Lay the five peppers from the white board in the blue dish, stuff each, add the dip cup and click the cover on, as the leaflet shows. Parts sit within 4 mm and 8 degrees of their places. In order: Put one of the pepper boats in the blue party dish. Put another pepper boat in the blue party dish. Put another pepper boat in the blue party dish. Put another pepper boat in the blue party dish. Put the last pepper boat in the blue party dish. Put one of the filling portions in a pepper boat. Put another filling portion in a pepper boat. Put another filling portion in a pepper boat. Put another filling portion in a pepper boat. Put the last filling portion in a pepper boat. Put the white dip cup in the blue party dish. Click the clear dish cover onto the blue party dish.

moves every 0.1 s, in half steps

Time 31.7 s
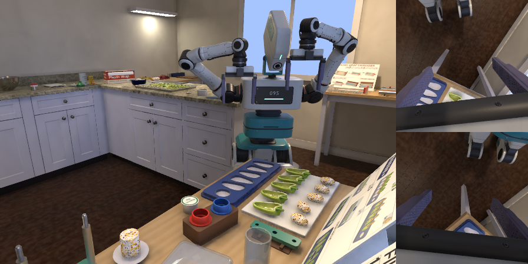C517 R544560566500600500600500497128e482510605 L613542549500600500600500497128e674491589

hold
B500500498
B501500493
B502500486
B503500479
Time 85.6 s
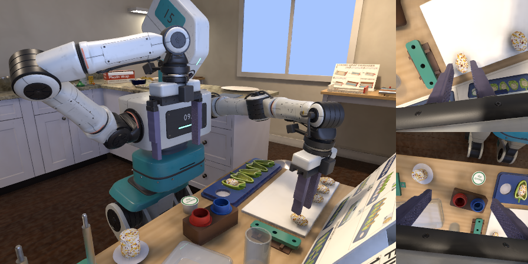C517 R484560409500600500566500575128e415510386 L567602405493599509579500562036e549544470

L500508500
L498518501500496500500
L498526501
L498530501
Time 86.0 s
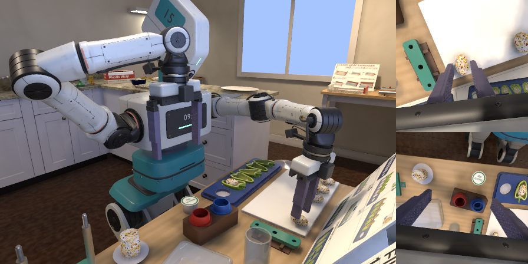C517 R484560409500600500566500575128e415510386 L567606405493599509578500563036e552546472

L498526501
L500518500500498500500
L500510500
L500506500
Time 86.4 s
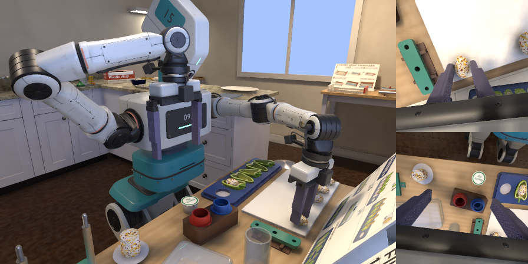C517 R484560409500600500566500575128e415510386 L566609406493599509577500564036e553548472

hold
hold
L500500500501500502486
hold
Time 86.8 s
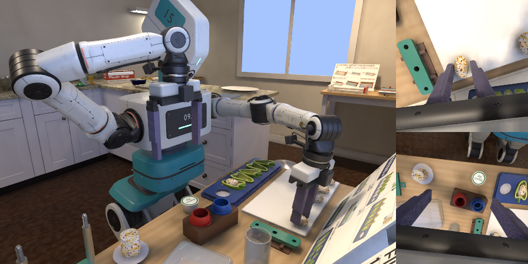C517 R484560409500600500566500575128e415510386 L567610406492599509577500564036e553548472

hold
hold
hold
hold
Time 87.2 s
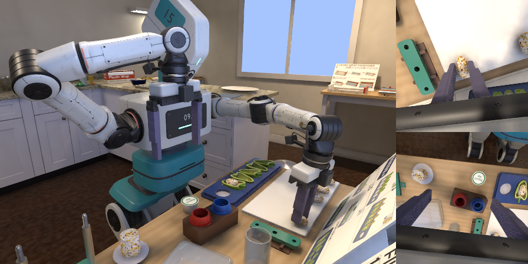C517 R484560409500600500566500575128e415510386 L566610406492599509577500564026e552548472

hold
hold
L500488500
L499474503
L493450514
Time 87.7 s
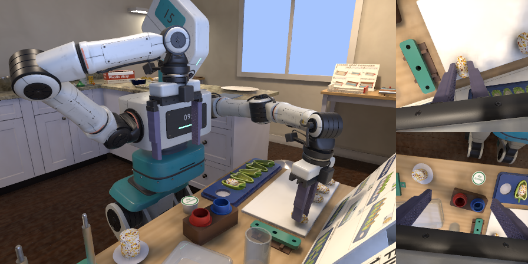C517 R484560409500600500566500575128e415510386 L567608406492599509577500564024e552547472

L485436529500498500500
L477452546500496500500
L472478559500494500500
L471490565500494500500
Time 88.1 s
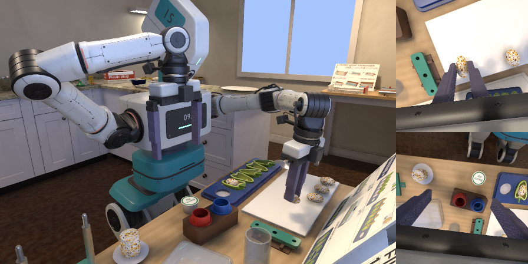C517 R484560409500600500566500575128e415510386 L563598413493599509576500565024e564540484

L463494575501494502500e553484570
L453498593501492502500
L449500608501490502500
L445502617502490503500
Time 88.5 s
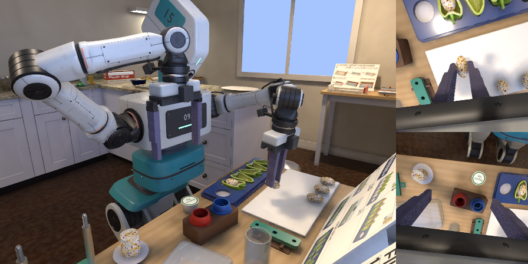C517 R484560409500600500566500575128e415510386 L552596435493599508571500570024e576537502

L442502619502490503500
L441504618503490501500e526492583
L448508606503490501500e518490574
L462512580502492503500
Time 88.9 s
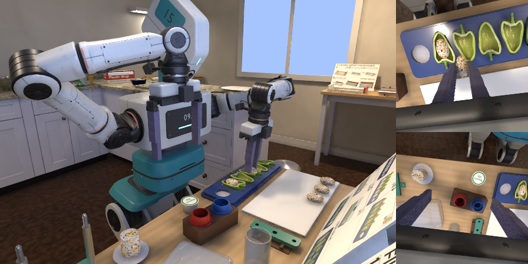C517 R484560409500600500566500575128e415510386 L540597460492599507566500575024e582535520

L477514549502496503500
L489510519
L496506505
hold
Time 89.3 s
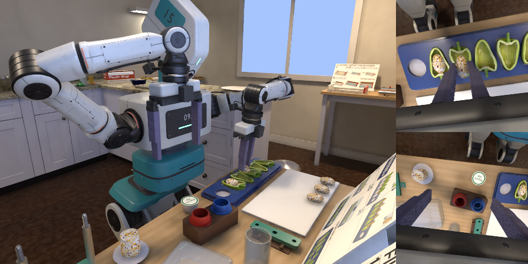C517 R484560409500600500566500575128e415510386 L537600466491599507564500576024e583537525

hold
hold
L499510498
L497522499501498502500
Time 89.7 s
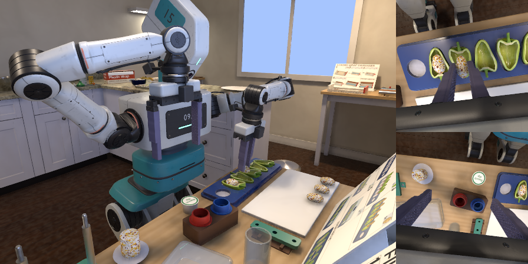C517 R484560409500600500566500575128e415510386 L537600466491599508564500576024e584537524

L498528501
L500528500
L500522500499500498500
L502514499
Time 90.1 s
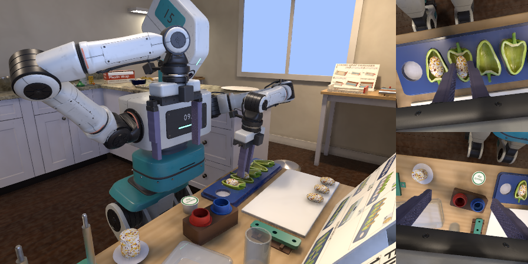C517 R484560409500600500566500575128e415510386 L537606466491599508564500577024e584540524

L500506500
L500504500500500500512
hold
hold
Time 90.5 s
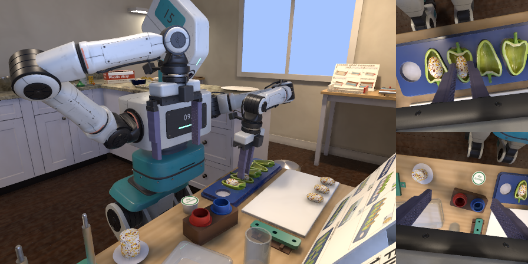C517 R484560409500600500566500575128e415510386 L537607466491599508564500577025e584541524

hold
hold
hold
L500486500
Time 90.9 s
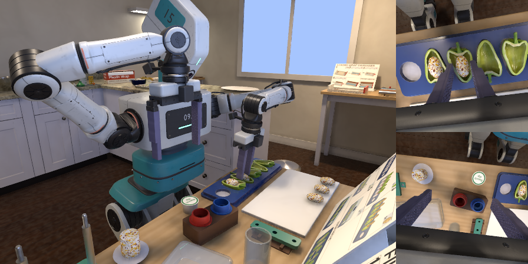C517 R484560409500600500566500575128e415510386 L537607466491599508564500577036e584541524

L505470497
L525462484498498497500
L550460467497494495500e495478503
L582476446495492492500e496486498
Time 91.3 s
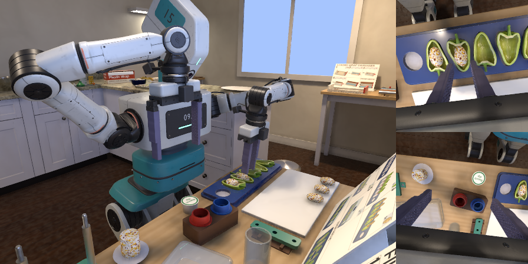C517 R484560409500600500566500575128e415510386 L543600463493600506562500578036e584537524

L607492430491490489500e498500489
L618500425491488487500e499506484
L620502424490486485500e496504472
L620504424489486483500e494504466
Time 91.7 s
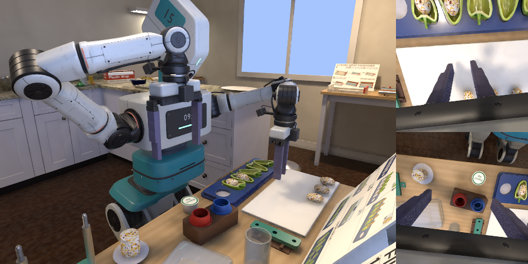C517 R484560409500600500566500575128e415510386 L564599449500600500556500583036e583537520

L615506427490488485500e492506462
L591510442492492488500
L564514458493494490500
L533514478
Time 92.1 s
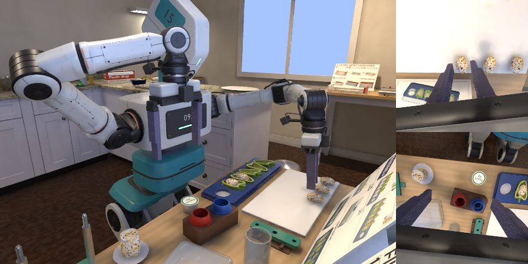C517 R484560409500600500566500575128e415510386 L587601434509599495549500587036e581539513

L512508492
L502504499
hold
hold
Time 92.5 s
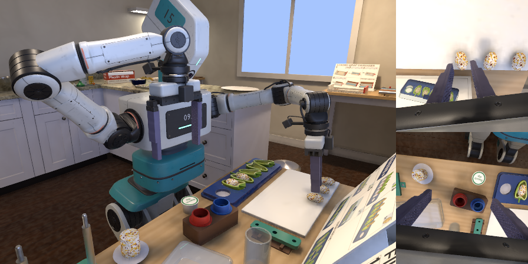C517 R484560409500600500566500575128e415510386 L589602433510599494548500587036e581540512

hold
L499512498
L499524498
L498530501
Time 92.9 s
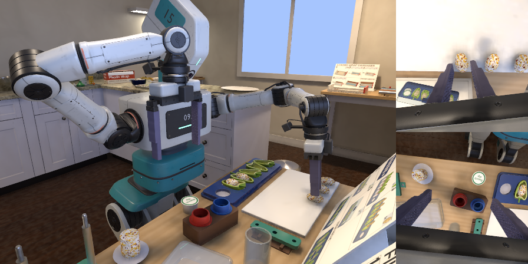C517 R484560409500600500566500575128e415510386 L589605433510599494548500588036e582541512

L500528500
L500522500
L500514500
L500508500
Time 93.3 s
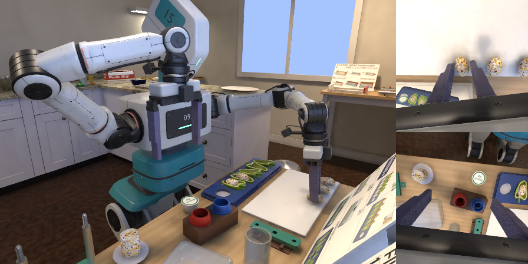C517 R484560409500600500566500575128e415510386 L589609433510599494548500587036e582543513

hold
hold
L500500500502500499486
hold
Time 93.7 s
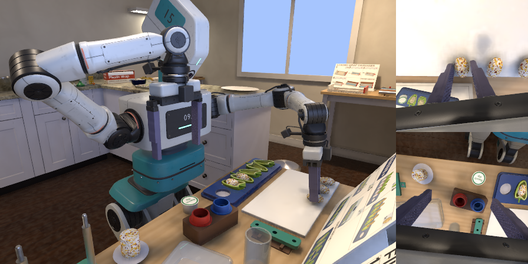C517 R484560409500600500566500575128e415510386 L589610433511599494548500587036e582543512

hold
hold
hold
hold
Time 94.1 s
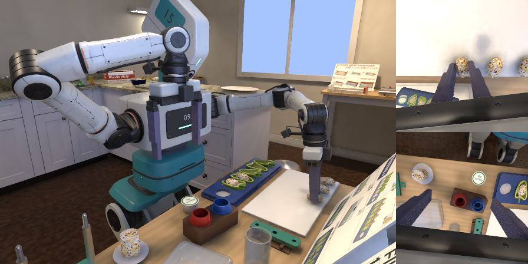C517 R484560409500600500566500575128e415510386 L589610433511599495548499587027e582543512

hold
hold
hold
L500488500
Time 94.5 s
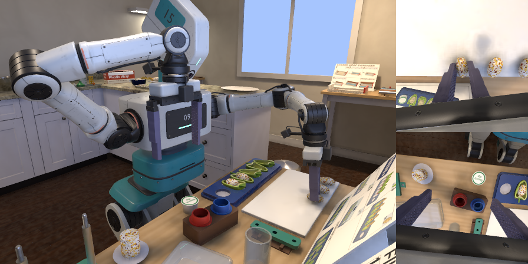C517 R484560409500600500566500575128e415510386 L589610433511599495548499587025e582543512

L498474501
L489454509
L477440523500502500500
L452448548498508501500
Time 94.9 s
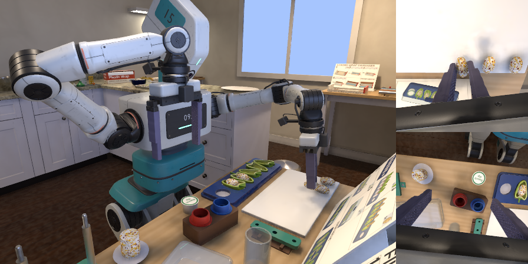C517 R484560409500600500566500575128e415510386 L586600436511599494549500587024e582539514

L430472572500512500500
L418490587500512500500e509486573
L412498591501512502500e507488572
L409502595501514502500e502492565
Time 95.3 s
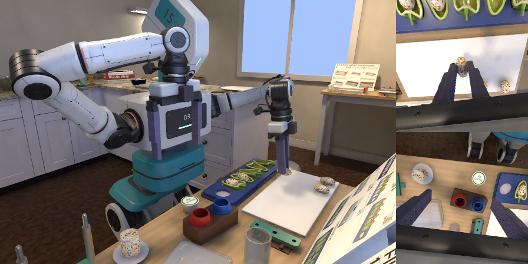C517 R484560409500600500566500575128e415510386 L566596456511599492558500581024e584536530

L411502594503514501500
L412504591502514503500
L416508586502512503500
L436512566501510502500
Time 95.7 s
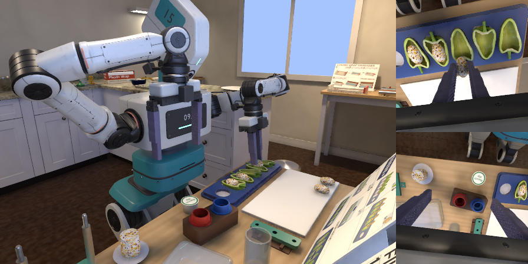C517 R484560409500600500566500575128e415510386 L548598475510599491566500575024e584536542

L458514542503506501500
L480512520504504502500
L493508507
L498504501501500502500
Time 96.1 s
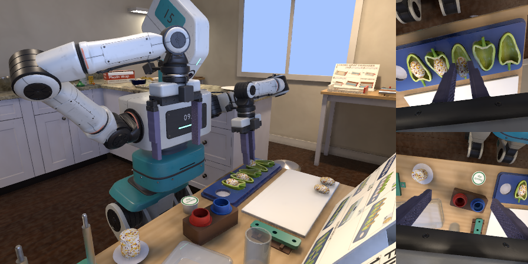C517 R484560409500600500566500575128e415510386 L544600479509599492568500574024e584536544

hold
hold
L500512500
L500522500500498500500e502504499
L500528500e502506499
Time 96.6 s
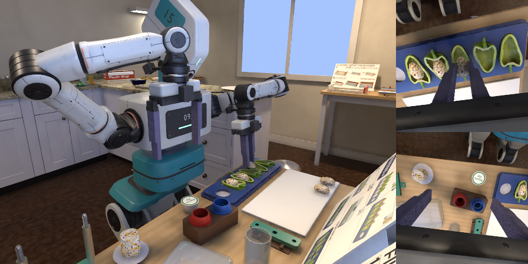C517 R484560409500600500566500575128e415510386 L544602479509599492567500574024e584537544

L499528498e503508498
L499522498
L500512500
L500506500
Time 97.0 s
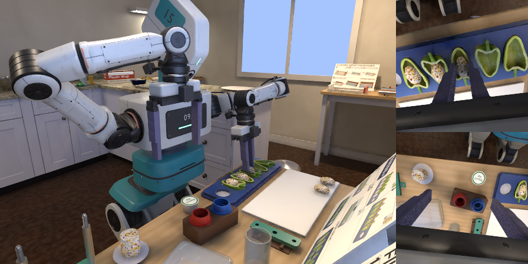C517 R484560409500600500566500575128e415510386 L544607479509599492567500574024e584539543

L500504500500498500512
hold
hold
hold
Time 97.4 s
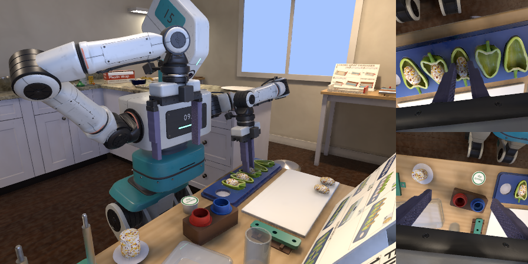C517 R484560409500600500566500575128e415510386 L544607479510599492566500575032e585539543

hold
hold
hold
hold
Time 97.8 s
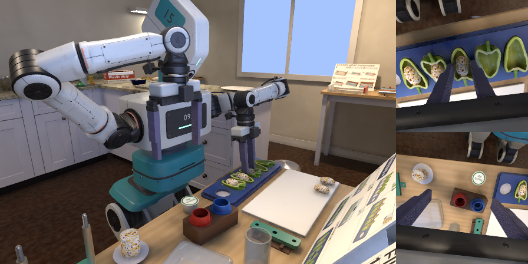C517 R484560409500600500566500575128e415510386 L544607479510599492566500575036e585539543

L500488500
L504476499
L519464490501502502500
L538458478503502505500
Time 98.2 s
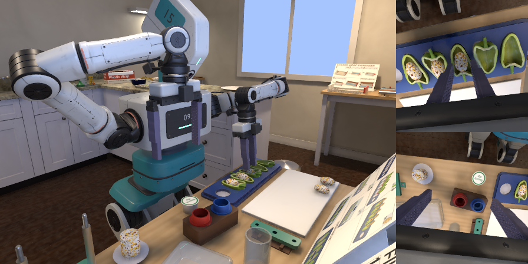C517 R484560409500600500566500575128e415510386 L545604478509599492566500575036e584537544

L567472461507502507500
L592490447508504509500
L602500440508506509500e505512468
L606502440508504509500e503504453
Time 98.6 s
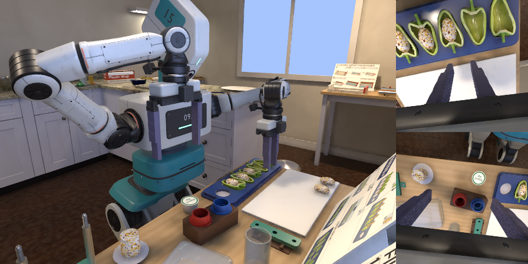C517 R484560409500600500566500575128e415510386 L564599467501600498569501573036e585539540

L608502439509504506500e501504440
L608502439509506506500e498506432
L604504439507504507500e493506421
L597508444507504507500e487506415
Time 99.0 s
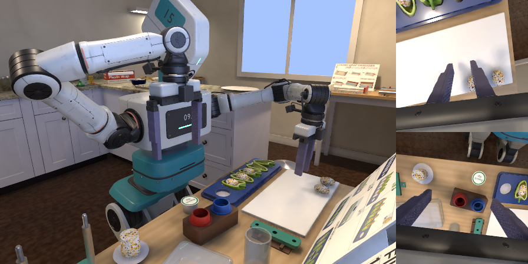C517 R484560409500600500566500575128e415510386 L587599454493600505571501570036e584541525

L577512457507504503500
L551514472504502499500
L526512485
L510508493
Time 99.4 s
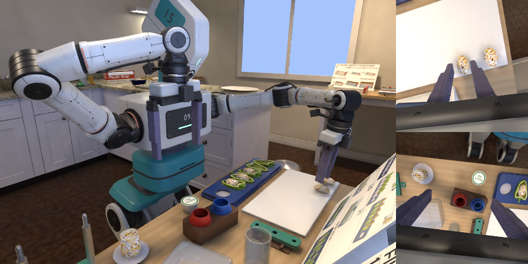C517 R484560409500600500566500575128e415510386 L599601447491599509572500569036e582542512

hold
hold
hold
L500512500
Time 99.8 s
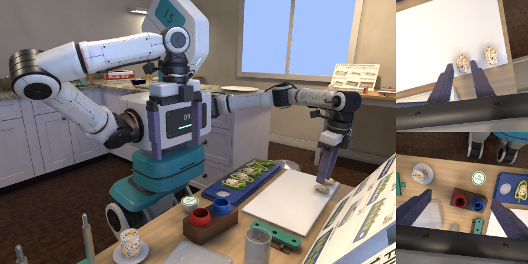C517 R484560409500600500566500575128e415510386 L600602447492599509572500569036e582542512

L502524499500502500500
L502530499
L500528500
L498522501
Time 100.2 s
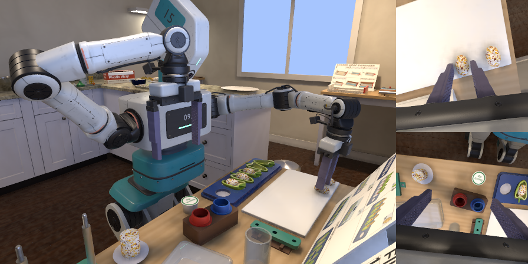C517 R484560409500600500566500575128e415510386 L600607447492599509573500569036e583545512

L500514500
L500508500
L500504500
L500502500
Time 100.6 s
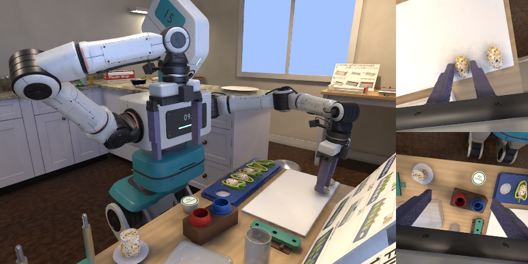C517 R484560409500600500566500575128e415510386 L600610447492599509573500569036e583546513

L500502500500500500486
hold
hold
hold
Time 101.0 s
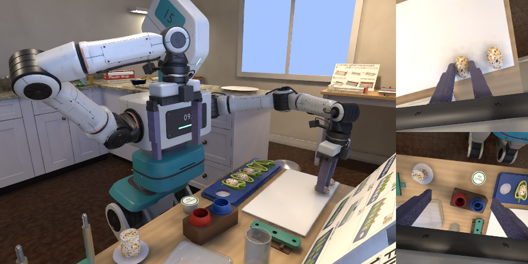C517 R484560409500600500566500575128e415510386 L600610447492599509573500569029e583546513

hold
hold
hold
hold
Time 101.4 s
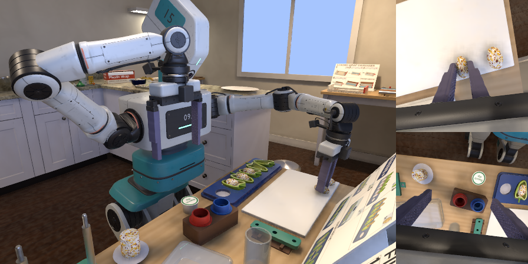C517 R484560409500600500566500575128e415510386 L600610447492599509573500569024e583546513

L500488500
L498474501
L491454508
L479440519500498500500
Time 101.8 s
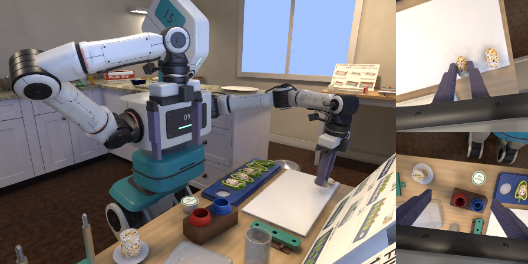C517 R484560409500600500566500575128e415510386 L598603448492599509573500569024e583544514

L454450542500496500500
L430470568500496500500
L415488582501494502500
L408498586501494502500e507498591
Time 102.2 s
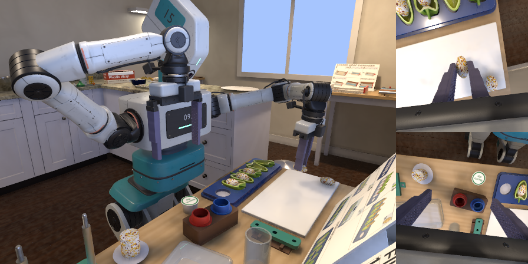C517 R484560409500600500566500575128e415510386 L585597461492599508570500571024e585541529

L408500586501494502500e501496585
L408500586502494503500e497500579
L407504585502494503500e494504571
L413508579e492506565
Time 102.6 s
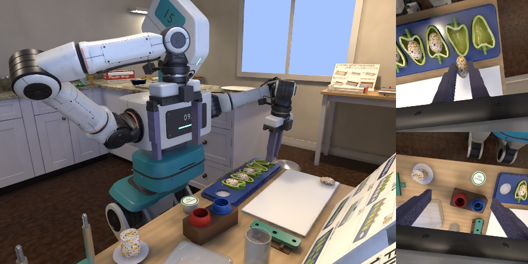C517 R484560409500600500566500575128e415510386 L563597482492599508567500574024e584540547

L434510560499496503500e491506549
L459514539
L480512518502498503500
L493508504
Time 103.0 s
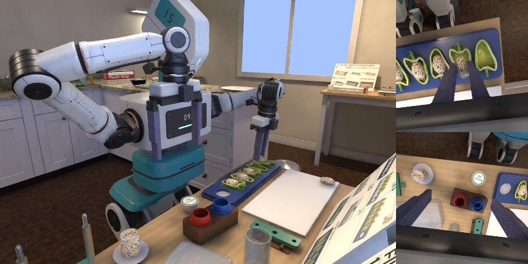C517 R484560409500600500566500575128e415510386 L555599489491599507566500576024e583542555

hold
hold
hold
L500510500
L500522500
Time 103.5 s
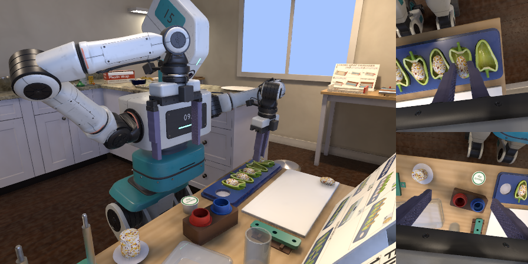C517 R484560409500600500566500575128e415510386 L555600489491599508565500576024e583542555

L500528500
L500528500
L500522500
L500514500
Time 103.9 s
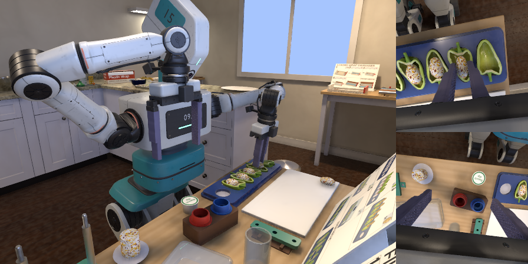C517 R484560409500600500566500575128e415510386 L555607489491599508566500576024e584545555

hold
L500504500500500500512
L500502500
hold
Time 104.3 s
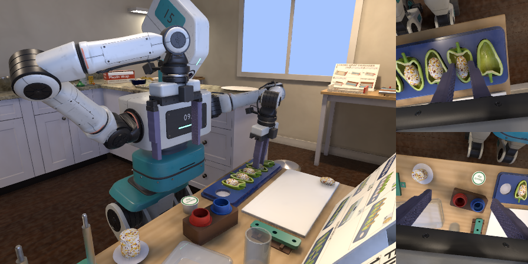C517 R484560409500600500566500575128e415510386 L555608489491599508566500576036e584545555

hold
hold
hold
L500486500
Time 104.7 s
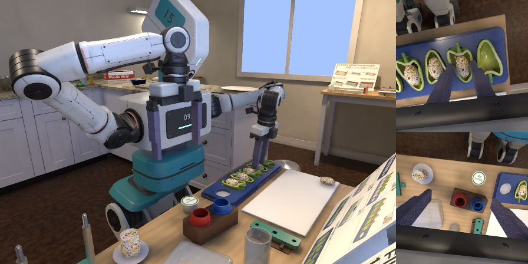C517 R484560409500600500566500575128e415510386 L555608489491599508566500576036e584545555

L506470498
L527460487498498497500
L555460471496496493500e499482491
L589474454495494492500e502486484
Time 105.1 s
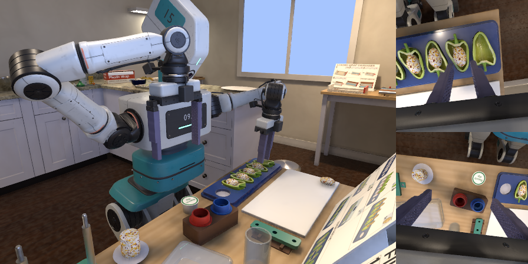C517 R484560409500600500566500575128e415510386 L561600486493600506564500576036e583542554

L616492440491492489500e505498478
L628500436490492488500e506502470
L628502436490492485500e506500462
L628504436490492485500e506500458
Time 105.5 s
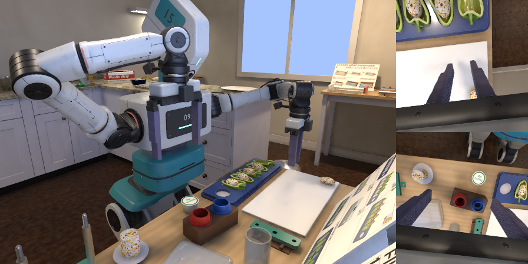C517 R484560409500600500566500575128e415510386 L584599474499600500560501580036e585542547

L624506438490492485500
L601510450491492487500
L571514466493494490500
L536512481496498493500
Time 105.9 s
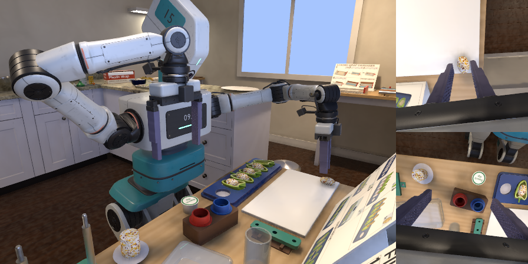C517 R484560409500600500566500575128e415510386 L608600462508600495555500583036e586543538

L512510492
hold
hold
hold
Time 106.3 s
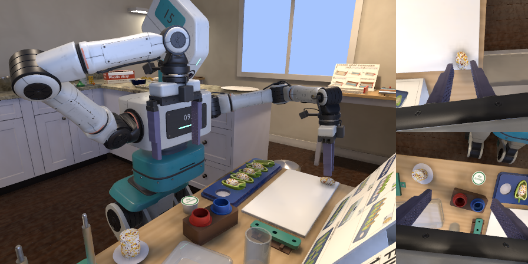C517 R484560409500600500566500575128e415510386 L611602461510599493555500583036e586544538

L500512500
L500524500
L501530502
L501528502
